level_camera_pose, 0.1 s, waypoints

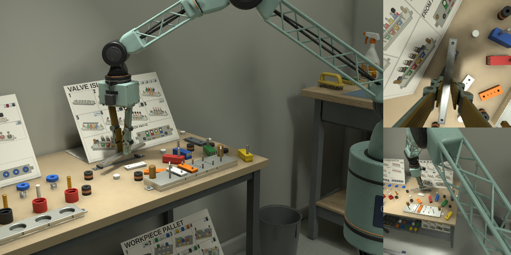R -256 560 1656, 1 100 0, 87 -1 -49, 21. Base. Camera 621, -1 28 96, 100 2 0
R436640664501600500587499451021 B500500500

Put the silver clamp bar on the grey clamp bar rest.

R431644666500600500566500425000
